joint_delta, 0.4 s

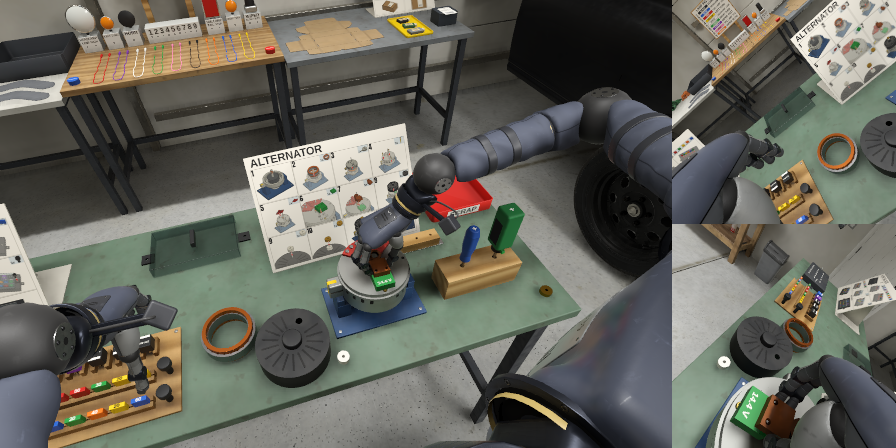R joints 80 37 -98 108 79 -43 0, 466 -19 174, -1 0 -100, 30 95 0, 29, tips 15 25 124, 23 69 125, 6 68 125, -9 40 61, -21 40 55. L joints 108 92 -100 116 90 -60 5, 460 400 323, 0 0 -100, -94 34 0, 96, tips 15 12 123, 21 -106 124, 4 -106 125, -13 -107 122, -28 -104 102. Torso joints 839. Base. Camera 91 310 804, 59 -37 -71, -56 -82 -4

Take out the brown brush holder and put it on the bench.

R510505507509510489501485t502521494i499490498m500488496r500500496l500501497 L500501501502499499502500 B500500500
